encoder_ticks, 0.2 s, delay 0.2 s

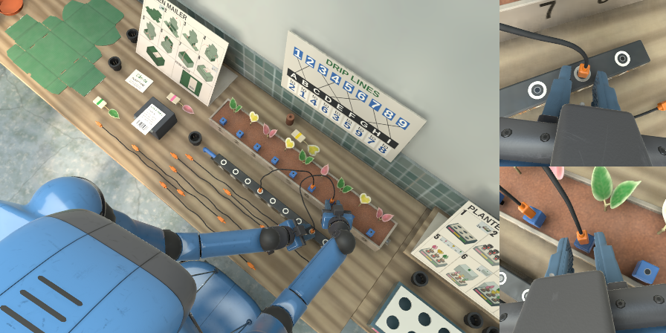R joints 2 11 76 33 -55 -50, 631 -139 111, 57 43 -70, 59 -80 -1, 28. L joints -42 9 71 -16 -36 22, 513 -130 61, 62 -35 -71, -49 -87 0, 28. Torso joints 802. Base. Camera 151 -167 1510, 27 23 -94, 64 -77 0
2076,2178,2916,2429,1427,1474,28,1567,2149,2851,1870,1638,2293,28,802,0,0,2048

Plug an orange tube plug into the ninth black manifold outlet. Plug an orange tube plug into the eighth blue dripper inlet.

2090,2125,3082,2361,1281,1500,28,1589,2044,3081,1933,1466,2160,28,802,0,0,2048
